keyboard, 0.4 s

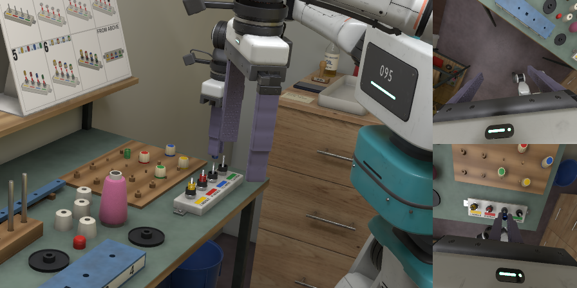R 63 592 1521, 0 100 0, 43 0 90, 14. L 73 354 908, 0 100 0, -23 0 97, 128. Camera 696, 4 36 93, 99 -11 0

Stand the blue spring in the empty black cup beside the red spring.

R> f6 s1 x14
